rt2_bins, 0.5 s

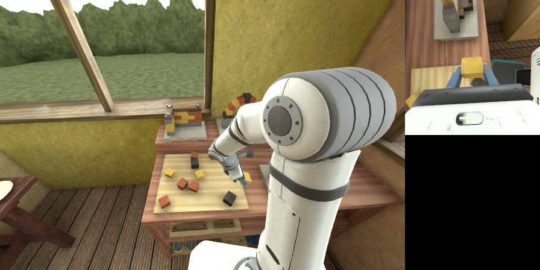R 411 27 190, 11 -54 -83, -98 -19 -1, 48. Base. Head 8 39. Camera 8 161 753, 77 10 -63, 13 -99 0

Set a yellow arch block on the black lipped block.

0 157 41 153 167 136 129 163 128 128 128 128 128
